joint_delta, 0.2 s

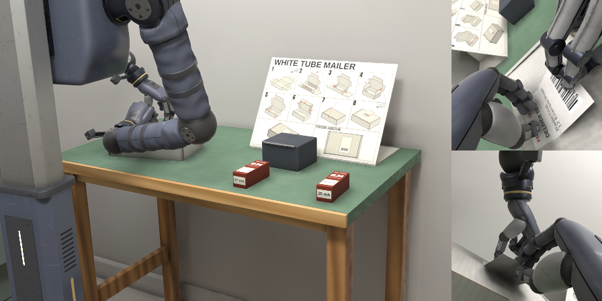R joints 20 9 -85 84 -82 -76 105, 462 78 911, 88 10 -47, 46 5 88, 0, tips 15 39 124, 24 51 125, 7 51 125, -10 42 56, -22 42 51. L joints 49 34 -66 84 79 -52 -50, 547 86 888, 14 1 -99, -12 99 -1, 14, tips 15 -31 124, 23 -60 125, 6 -61 125, -10 -40 66, -21 -39 60. Torso joints 801. Base. Camera -1080 -984 1355, 85 44 -28, 45 -89 -4

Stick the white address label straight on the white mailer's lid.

R500500500502501501498500t501506498i499497499m500496497r500500501l500500500 L496498498492501503492492t501492498i500501500m500503499r500500498l500500498 B500500500
